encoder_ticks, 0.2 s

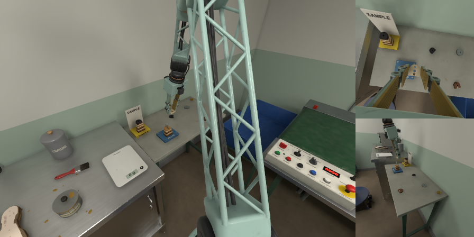R joints 33 34 108 16 26 -47, 722 -397 206, 25 -2 -97, 0 -100 2, 44. Torso joints 155. Camera 44 152 779, 59 -53 -60, -67 -74 0
2422,2434,3282,2235,2340,1513,44,155

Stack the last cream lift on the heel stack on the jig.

2397,2433,3328,2265,2303,1513,36,155
